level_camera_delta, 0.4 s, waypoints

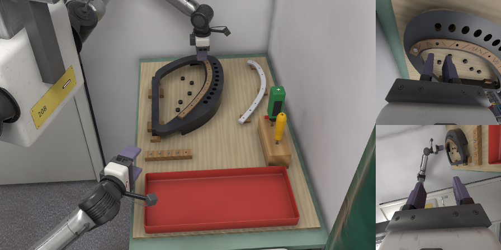R -162 840 742, 37 14 92, -5 99 -13, 60. L 38 970 1417, -1 100 -1, 5 0 -100, 22. Base. Camera 1084, -1 69 72, 100 2 0

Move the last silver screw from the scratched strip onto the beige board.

R501499500499501500500 L510508552500500500500 B500500500
